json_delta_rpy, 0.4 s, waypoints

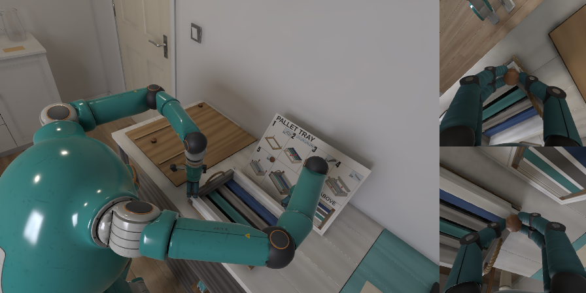R 577 -401 909, -1 -1 -100, 52 -85 1, 16, tips 0 -17 145, 12 16 146, -12 15 146. L 357 -91 906, -1 0 -100, 67 74 0, 17, tips 0 17 145, 12 -16 146, -12 -18 146. Base. Camera -51 -575 1683, 55 51 -66, 74 -67 10

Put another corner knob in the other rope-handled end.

{"right": {"position": {"x": 0.0, "y": 0.0, "z": -1.1}, "grip": 0.01, "thumb": {"thumb_x": 0.0, "thumb_y": 15.2, "thumb_z": -6.0}, "index": {"index_x": 0.0, "index_y": -12.8, "index_z": -4.6}, "middle": {"middle_x": 0.0, "middle_y": -12.1, "middle_z": -4.3}}, "left": {"position": {"x": 0.0, "y": 0.3, "z": 1.4}, "rotation": {"roll": -0.1, "pitch": -0.1, "yaw": 0.0}, "grip": 0.02, "thumb": {"thumb_x": 0.0, "thumb_y": -14.9, "thumb_z": -5.9}, "index": {"index_x": 0.0, "index_y": 9.9, "index_z": -3.3}, "middle": {"middle_x": 0.0, "middle_y": 14.7, "middle_z": -5.8}}, "base": {"forward": 0.0, "left": 0.1, "turn_left": 0.0}}
